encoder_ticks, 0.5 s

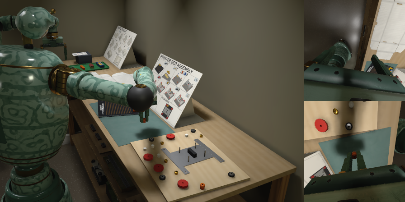R joints 87 92 -81 129 -125 103 -54, 355 -406 82, 1 0 -100, -86 52 -1, 15. L joints 142 54 -118 108 148 -109 135, 463 286 239, 0 0 -100, 78 -62 0, 110. Torso joints 260. Base. Camera -659 -1074 720, 78 48 -41, 53 -85 1
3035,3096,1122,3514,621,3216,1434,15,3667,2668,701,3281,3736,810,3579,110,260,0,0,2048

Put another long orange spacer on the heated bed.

3068,2848,1110,3549,565,3291,1675,0,3670,2669,701,3282,3739,808,3580,110,259,0,0,2048
